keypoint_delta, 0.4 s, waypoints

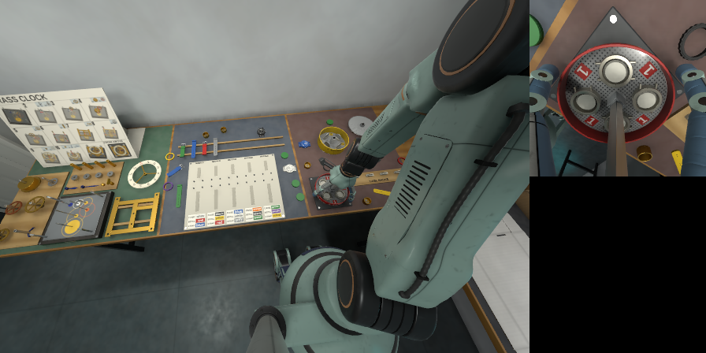R 281 669 292, 0 100 2, 94 -1 35, 142, tips 0 -82 146, 71 40 146, -71 40 147. Base. Head -6 63. Camera 1510, 0 89 46, 100 0 0

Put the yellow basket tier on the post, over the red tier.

R499452501500500498500501498t500500500i500501500m500500500
